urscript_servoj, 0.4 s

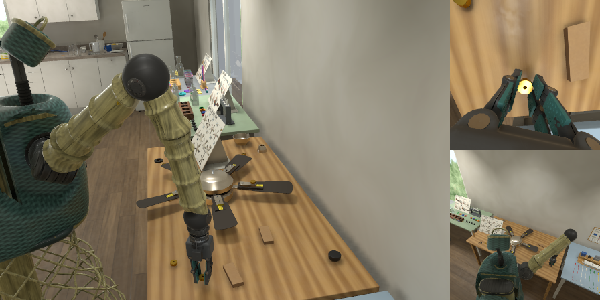R joints 152 43 -34 129 -83 -14 -14, 394 -565 823, 0 -1 -100, 70 -71 1, 23. Torso joints 663. Base. Camera -88 -1488 1708, 50 78 -39, 83 -56 -4
servoj([2.6539, 0.7579, -0.5861, 2.2556, -1.4477, -0.2528, -0.2361])
rq_move(202)
set_torso([0.663])
set_base([0.000, 0.000, 0.0000])

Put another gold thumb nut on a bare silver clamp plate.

servoj([2.5448, 0.6493, -0.3518, 2.3516, -1.6497, -0.2771, -0.5099])
rq_move(224)
set_base([0.000, 0.000, -0.0004])
